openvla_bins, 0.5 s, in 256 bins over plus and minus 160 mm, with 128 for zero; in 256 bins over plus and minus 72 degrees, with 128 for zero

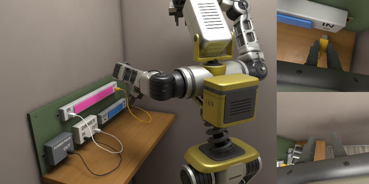R 226 -360 1240, 21 50 84, 96 4 -27, 34. L -49 78 1507, -42 77 48, 42 -30 85, 18. Base. Camera 614, -5 -95 -31

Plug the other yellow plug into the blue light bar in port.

128 128 128 128 128 128 78 115 127 133 127 128 128 0 128 128 128
